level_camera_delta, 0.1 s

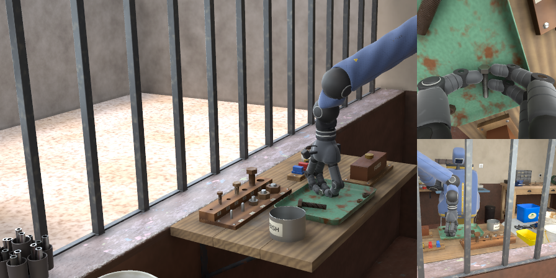R 330 678 1759, 0 100 0, -41 0 91, 10, tips 0 -18 158, 15 16 160, -15 13 159. Base. Camera 684, -1 27 96, 100 4 0

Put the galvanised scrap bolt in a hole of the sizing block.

R497486499499500501490t500506498i500495498m500496498 B500500500
